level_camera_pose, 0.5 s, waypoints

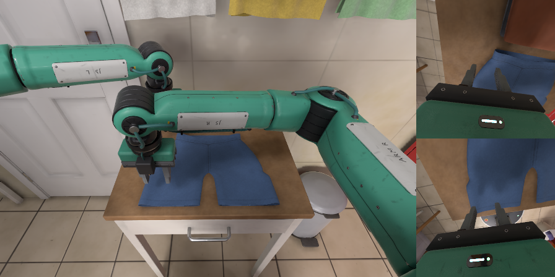R -127 430 288, 0 100 0, 100 0 1, 44. L -128 421 472, -1 100 0, 100 1 2, 44. Base. Head 0 45. Camera 1303, 0 71 70, 100 0 0
R468608322500600500600500501044 L468605368499600500600501502044 B500500500 E500500

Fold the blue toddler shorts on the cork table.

R460614321500600500600500501044 L474613368500600500600500502044
